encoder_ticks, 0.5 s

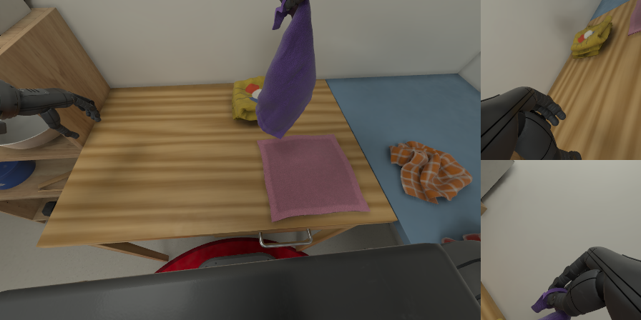R joints 144 58 -109 130 66 -53 70, 476 -118 1160, 53 19 -83, 78 29 56, 0, tips 14 32 105, 19 43 106, 1 41 106, -11 38 102, -24 39 92. L joints 126 88 -117 119 99 -55 -6, 454 321 947, 7 -4 -100, -81 58 -8, 44, tips 12 -11 104, 18 -68 106, 3 -68 105, -10 -68 102, -23 -70 92. Torso joints 604. Base. Head -6 57. Camera 122 -6 1265, 54 -5 -84, -10 -100 0
3690,2704,807,3532,2800,1444,2841,0,14,32,105,19,43,106,1,41,106,-11,38,102,-24,39,92,3477,3055,717,3401,3172,1417,1978,44,12,-11,104,18,-68,106,3,-68,105,-10,-68,102,-23,-70,92,604,0,0,2048,1983,2700

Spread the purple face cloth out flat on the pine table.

3672,2571,830,3517,2759,1436,2962,0,16,58,93,16,27,99,4,33,101,-11,38,103,-24,39,92,3471,3065,717,3385,3216,1417,1904,44,12,-11,104,18,-68,106,4,-68,105,-10,-68,102,-23,-70,92,604,0,0,2048,1983,2698
